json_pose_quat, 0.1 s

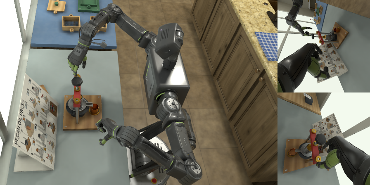R 465 -70 294, 0 0 -100, 58 82 0, 39, tips 15 6 124, 16 77 125, 6 44 74, -10 40 66, -22 39 60. L 371 317 293, 63 -1 -78, 0 100 -1, 33, tips 15 -14 109, 16 -81 110, 6 -43 74, -10 -40 66, -21 -39 60. Base. Camera 441 1003 1447, -18 -62 -77, -98 11 15
{"right": {"position": [0.465, -0.070, 0.294], "rotation": [0.001, 0.302, 0.953, 0.001], "gripper": 0.039, "thumb": [0.015, 0.006, 0.124], "index": [0.016, 0.077, 0.125], "middle": [0.006, 0.044, 0.074], "ring": [-0.010, 0.040, 0.066], "little": [-0.022, 0.039, 0.060]}, "left": {"position": [0.371, 0.317, 0.293], "rotation": [0.333, -0.003, 0.943, -0.004], "gripper": 0.033, "thumb": [0.015, -0.014, 0.109], "index": [0.016, -0.081, 0.110], "middle": [0.006, -0.043, 0.074], "ring": [-0.010, -0.040, 0.066], "little": [-0.021, -0.039, 0.060]}, "base": [0.000, 0.000, 0.000]}

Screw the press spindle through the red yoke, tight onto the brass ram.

{"right": {"position": [0.487, -0.051, 0.294], "rotation": [0.001, 0.301, 0.954, 0.000], "gripper": 0.043, "thumb": [0.015, 0.005, 0.124], "index": [0.015, 0.086, 0.125], "ring": [-0.010, 0.040, 0.065]}, "left": {"position": [0.373, 0.317, 0.292], "index": [0.015, -0.081, 0.110], "little": [-0.021, -0.039, 0.059]}}
